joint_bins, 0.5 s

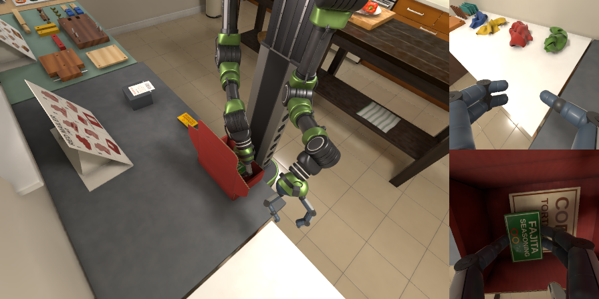R joints -55 16 73 22 -54 136, 379 243 54, 8 0 -100, -1 -100 0, 48, tips 0 -31 145, 12 34 147, -12 34 146. L joints 47 -6 115 41 -75 57, 475 532 216, 55 55 -62, 57 -80 -20, 45, tips 0 32 130, 12 -31 131, -12 -30 131. Torso joints 770. Base. Camera 798 542 864, -44 -41 -80, -76 65 8

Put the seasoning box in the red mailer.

128 130 118 130 135 124 67 128 128 128 128 128 128 128 128 128 128 128 128 128 128 128 91 128 128 128 128 128 128 128 128 128 128 128 128 128
